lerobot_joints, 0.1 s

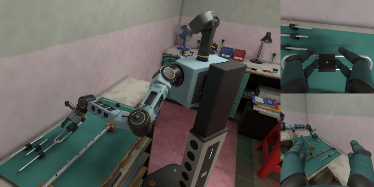R joints 4 50 -2 133 118 -51 34, 385 -79 368, 19 98 -7, 98 -18 12, 112, tips 19 -66 131, 19 66 131, -19 66 131, -19 -66 131. L joints -49 46 51 105 -128 58 -71, 328 648 109, 45 32 -83, 59 -81 1, 53, tips 19 35 131, 19 -35 131, -19 -28 131, -19 27 132. Torso joints 702. Base. Camera -584 862 804, 71 -53 -47, -56 -83 9
{"right_j1.pos": 3.8, "right_j2.pos": 50.3, "right_j3.pos": -2.4, "right_j4.pos": 133.1, "right_j5.pos": 118.4, "right_j6.pos": -50.7, "right_j7.pos": 34.0, "right_grip.pos": 100, "right_thumb_x.pos": 18.6, "right_thumb_y.pos": -65.8, "right_thumb_z.pos": 131.2, "right_index_x.pos": 18.6, "right_index_y.pos": 65.7, "right_index_z.pos": 131.2, "right_middle_x.pos": -18.6, "right_middle_y.pos": 65.7, "right_middle_z.pos": 131.2, "right_ring_x.pos": -18.6, "right_ring_y.pos": -65.7, "right_ring_z.pos": 131.2, "left_j1.pos": -49.1, "left_j2.pos": 46.0, "left_j3.pos": 51.1, "left_j4.pos": 104.6, "left_j5.pos": -128.0, "left_j6.pos": 58.1, "left_j7.pos": -71.0, "left_grip.pos": 47, "left_thumb_x.pos": 18.6, "left_thumb_y.pos": 34.6, "left_thumb_z.pos": 131.0, "left_index_x.pos": 18.6, "left_index_y.pos": -34.5, "left_index_z.pos": 131.0, "left_middle_x.pos": -18.6, "left_middle_y.pos": -27.8, "left_middle_z.pos": 131.4, "left_ring_x.pos": -18.6, "left_ring_y.pos": 27.2, "left_ring_z.pos": 131.6, "t1.pos": 702.1, "forward.pos": 0.0, "left.pos": 0.0, "turn_left.pos": 0.0}

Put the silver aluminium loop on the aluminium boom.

{"right_j1.pos": 3.8, "right_j2.pos": 50.3, "right_j3.pos": -2.4, "right_j4.pos": 133.1, "right_j5.pos": 118.4, "right_j6.pos": -50.7, "right_j7.pos": 34.0, "right_grip.pos": 100, "right_thumb_x.pos": 18.6, "right_thumb_y.pos": -65.8, "right_thumb_z.pos": 131.2, "right_index_x.pos": 18.6, "right_index_y.pos": 65.7, "right_index_z.pos": 131.2, "right_middle_x.pos": -18.6, "right_middle_y.pos": 65.7, "right_middle_z.pos": 131.2, "right_ring_x.pos": -18.6, "right_ring_y.pos": -65.7, "right_ring_z.pos": 131.2, "left_j1.pos": -49.6, "left_j2.pos": 40.7, "left_j3.pos": 55.2, "left_j4.pos": 108.8, "left_j5.pos": -138.4, "left_j6.pos": 65.8, "left_j7.pos": -54.3, "left_grip.pos": 47, "left_thumb_x.pos": 18.6, "left_thumb_y.pos": 34.9, "left_thumb_z.pos": 131.0, "left_index_x.pos": 18.6, "left_index_y.pos": -34.2, "left_index_z.pos": 131.3, "left_middle_x.pos": -18.6, "left_middle_y.pos": -11.3, "left_middle_z.pos": 127.4, "left_ring_x.pos": -18.6, "left_ring_y.pos": 10.7, "left_ring_z.pos": 127.6, "t1.pos": 702.1, "forward.pos": -0.1, "left.pos": 0.0, "turn_left.pos": 0.0}
